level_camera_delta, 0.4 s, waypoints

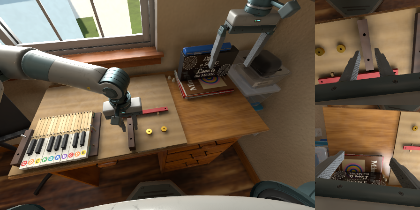R 269 295 421, 0 100 0, -100 0 -8, 128. L -121 517 272, 0 100 0, -98 0 -18, 40. Base. Camera 576, 0 79 61, 100 0 0

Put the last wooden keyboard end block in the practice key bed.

R500500500 L500505500500500500474 B500500500
